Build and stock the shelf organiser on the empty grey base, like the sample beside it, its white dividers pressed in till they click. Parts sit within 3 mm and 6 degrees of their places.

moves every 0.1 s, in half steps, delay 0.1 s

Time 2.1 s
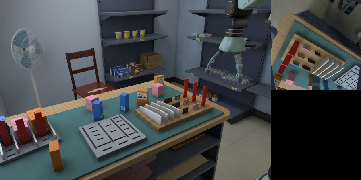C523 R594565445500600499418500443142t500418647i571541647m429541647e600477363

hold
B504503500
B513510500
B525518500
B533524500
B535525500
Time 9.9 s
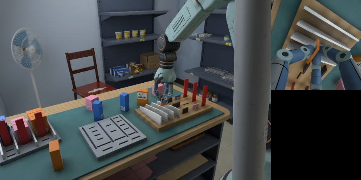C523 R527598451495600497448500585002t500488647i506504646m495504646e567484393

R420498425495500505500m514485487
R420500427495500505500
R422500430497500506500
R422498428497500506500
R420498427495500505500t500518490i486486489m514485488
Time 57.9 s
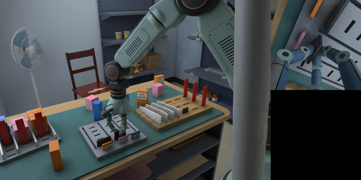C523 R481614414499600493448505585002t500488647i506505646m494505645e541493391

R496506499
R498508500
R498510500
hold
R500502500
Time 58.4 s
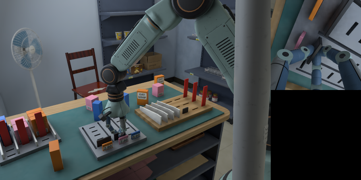C523 R481616414503600495448506585002t500488647i506505646m495505645e539495392

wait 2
Rt500513493i486490490m513491491
Rt500505498i495497497m505497497
Rt500499500i501501500m499501500
Rt500497500i503501500m497501500
Rt500495500i504502500m496502500
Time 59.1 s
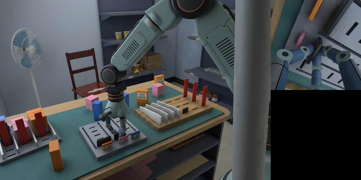C523 R481616414502600495448505585004t500487647i507506646m494506645e539495391

Rt500493499i508504500m492503500
Ri508503500m493503501
Rt500499500m494502501
R500498500
R500490500
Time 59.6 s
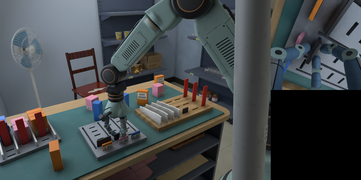C523 R481616414502600495448506585021t500480646i515509646m486509646e539495392

R500478500
R504464503
R515454508
R537458522
R559472535
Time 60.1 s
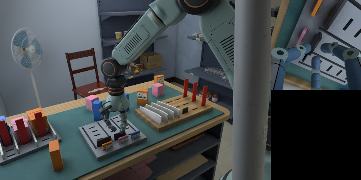C523 R482609415502600495448505585021t500481647i516509646m484509646e543492390

R576484548502500500500
R589494556
R592498558502498500500
R592496558
R590496558504500499500
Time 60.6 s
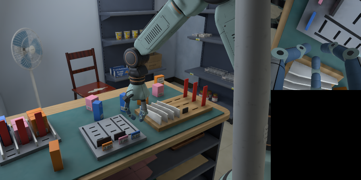C523 R503604427501600496447504585022t500481647i516509646m484509646e556486390

R592498558
R593498556502500498500
R594498559502500500500
R594498559504500501500
R592498558
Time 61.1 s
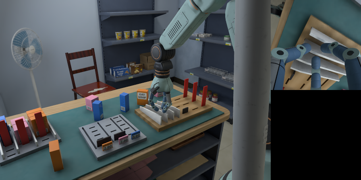C523 R529604443500600497448502585022t500481647i516509646m484509646e565483391

R592498558502500498500
R587502555502500498500
R574512545
R555524535502500498500
R529526521
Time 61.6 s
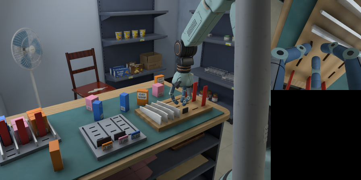C523 R552604458499600499447500585022t500481647i516509646m484509646e571484396

R511524508
hold
R500504500
hold
hold
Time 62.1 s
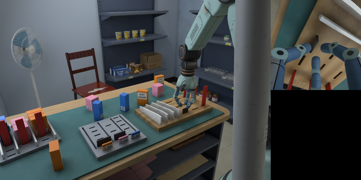C523 R557609460500600500447500585022t500481647i516509646m484509646e571486400

R500506500
R500514500
R500522500
R500526500
R500522500
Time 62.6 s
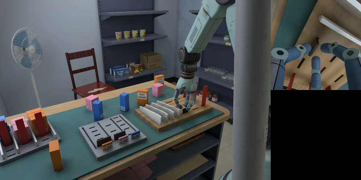C523 R557613460500600500447500585022t500481647i516509646m484509646e570487401

R500516500
hold
hold
hold
Rt500506500i497498501m503498501
hold
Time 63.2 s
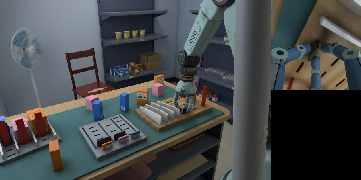C523 R557615460500600500447500585021t500481647i516509646m484509646e570488404

Rt500506500i496498500m504497500
Rt500506500i495497500m505497500
Rt500500499i495497500m505497500
Ri495497499m501499499
R500502500i494496499m500500499
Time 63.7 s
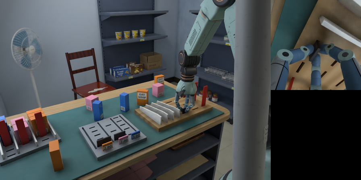C523 R557615460500600500447500585010t500486647i511506648m489506648e570488404

Rt500502499i498499499m502499499
Rt500509496i493495495m510494495
Rt500515493i486491490m517490490
Rt500517491i482488487m519488487
Ri483488488m516489489
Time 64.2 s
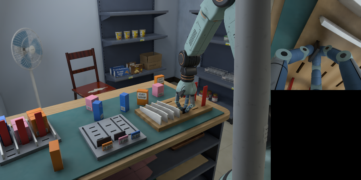C523 R557615460500600500447500585002t500488646i506505646m494505645e569488404

R500494500i484488488m515489489
R500486500
R500470500
R500454500
R493444495
R481438489500500502500
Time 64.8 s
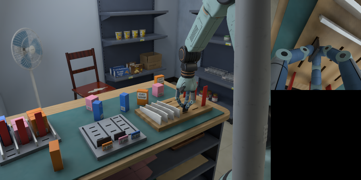C523 R557609460500600500447500585002t500488646i506504645m494504645e571486399

R463444478i485487488m514488489
R444460467497500504500
R429478459495500505500
R418492453495500507500
R415502449495500507500
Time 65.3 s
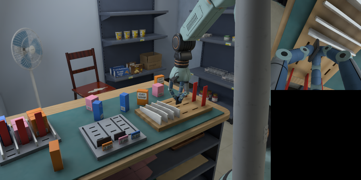C523 R542597452497600499448500585002t500488646i506504645m494504645e571481388

R411508446495500507500i486487488m513487489
R411510448495500507500
R413510449495500509500
R411512448497500510500
R411512448497500508500i487487489
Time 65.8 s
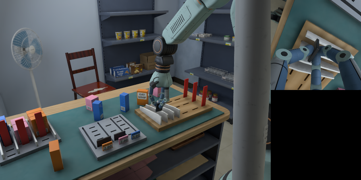C523 R521598439492600495447500585002t500487646i506504645m494504645e567482388

R415514449495500507500
R416518451495500509500
R429524459495500507500
R444532467497500506500
R463534478
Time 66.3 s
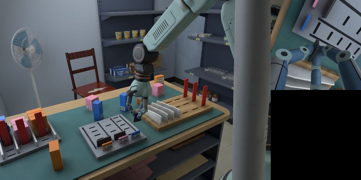C523 R496604425486599491447500585002t500487646i506504645m494504645e556486390

R483528491499500504500t500517491i488486490m512487490
R496518499
hold
hold
hold
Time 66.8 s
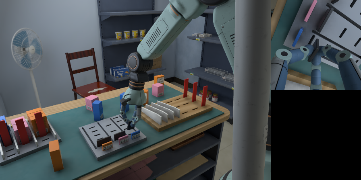C523 R493609423484598491448499585002t500487646i506503645m494504645e554487391

R501506496496500499500
R503512494494500499500
R503516496494500497500m511487490
R501516496494500497500
R501514496
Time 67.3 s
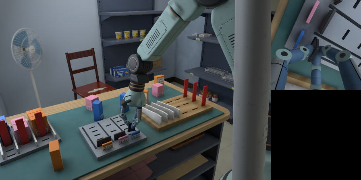C523 R493611422485598488448502585002t500487646i506503645m494504645e552488393

R500512498
R502508500
R504504503t501518490i489486490m510486491
R506502503
R506500503500500498500
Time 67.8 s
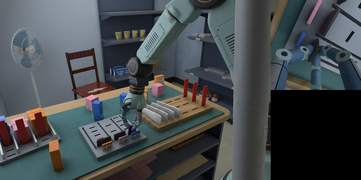C523 R494614422485598486448504585002t500487646i506503645m494503645e551490394

R500500500505500491500
R495502495511500481500
R491504495513500478500
R493506495513500482500
R495506495508500489500i490486490m509486491
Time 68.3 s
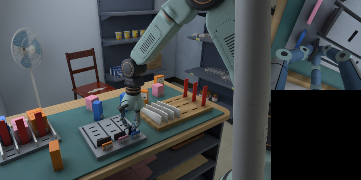C523 R493614421496600493448504585002t500487646i506503645m494503645e548491393

R496506497
R498508500
R500510500
hold
R500502498
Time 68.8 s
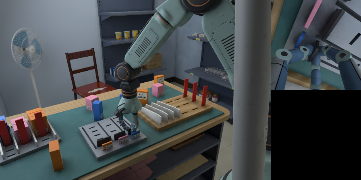C523 R493616421501600496448504585002t500487646i506503645m494503645e545492393

hold
R500502500
Rt501514492i492492494m506489494
Rt500505498i497496498m502496498
Rt500499500i501501500m499501500
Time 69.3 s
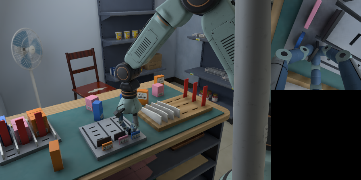C523 R493616421501600496448504585002t500487646i506503645m494503645e545492393

Rt500497500i503501500m497502500
Rt500495500i504502500m496502500
Rt500493500i509505501m491505501
Rt500496500m492504501
Rt500498500
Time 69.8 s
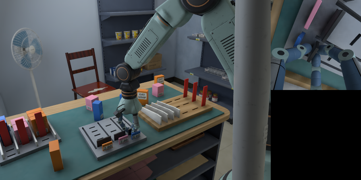C523 R493617421501600496448504585013t500482647i511506646m489506645e545492393

hold
R500492498
R500482500
R502468502500498500500t500500501
R505462505500492500500t500501500
